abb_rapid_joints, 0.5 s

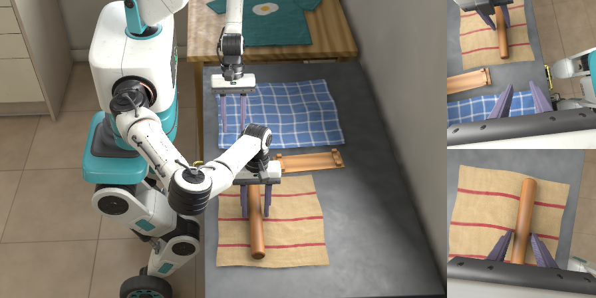R joints 97 63 -113 123 -102 84 -29, 367 -317 789, 0 -19 -98, -100 0 0, 52. L joints 120 14 -115 121 -74 42 7, 313 -58 877, 0 -34 -94, -100 0 0, 44. Torso joints 287. Base. Camera 276 -1199 1962, 0 70 -72, 100 -2 -1
T_ROB_R: MoveAbsJ [97.2,63.3,-112.6,123.2,-101.6,84.1,-29.1], vmax, fine, tool0;
T_ROB_R: g_MoveTo 52.2;
T_ROB_L: MoveAbsJ [120.1,13.8,-115.4,120.6,-74.1,41.9,7.1], vmax, fine, tool0;
T_ROB_L: g_MoveTo 43.9;
Set_torso [287.4];
Set_base [0.0,0.0,0.0];

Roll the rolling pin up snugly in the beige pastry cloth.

T_ROB_R: MoveAbsJ [101.6,68.8,-109.4,126.1,-96.6,88.4,-33.1], vmax, fine, tool0;
T_ROB_R: g_MoveTo 44.2;
T_ROB_L: MoveAbsJ [118.8,6.5,-115.7,118.1,-77.4,39.4,13.5], vmax, fine, tool0;
Set_base [-0.2,0.0,0.0];
